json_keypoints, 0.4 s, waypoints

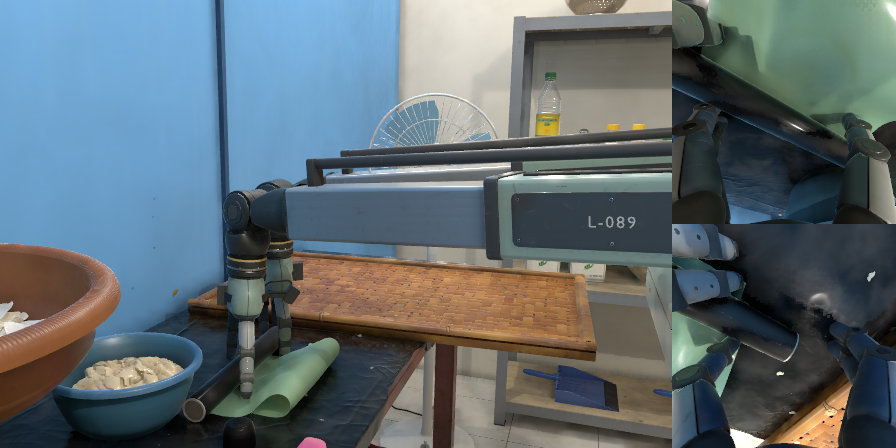R 733 -144 17, 1 -1 -100, 62 -78 2, 100, tips 0 -60 145, 12 58 147, -12 58 147. L 724 -4 17, 5 5 -100, -56 83 1, 126, tips 0 74 145, 12 -73 147, -12 -73 147. Camera 256 807 415, 35 -92 -18, -93 -36 0
{"right": {"points": [731.5, -142.0, 136.6, 695.4, -96.4, 15.7, 769.9, -190.8, 17.6], "thumb": [0.0, -59.6, 145.4], "index": [11.5, 57.7, 146.6], "middle": [-11.5, 57.7, 147.1]}, "left": {"points": [717.6, -10.4, 136.7, 682.7, 56.1, 17.9, 764.6, -65.0, 16.1], "thumb": [0.0, 74.3, 145.4], "index": [11.5, -73.5, 146.8], "middle": [-11.5, -73.1, 146.6]}}

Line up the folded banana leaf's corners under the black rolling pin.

{"right": {"points": [730.7, -143.3, 135.7, 694.4, -97.7, 14.6, 769.6, -192.9, 17.0], "thumb": [0.0, -60.0, 146.4], "index": [11.5, 58.0, 146.5], "middle": [-11.5, 58.1, 147.0]}, "left": {"points": [716.8, -12.3, 134.6, 679.6, 54.5, 16.8, 765.2, -63.9, 13.3], "thumb": [0.0, 73.6, 145.5], "index": [11.5, -70.1, 148.2], "middle": [-11.5, -73.0, 146.7]}}
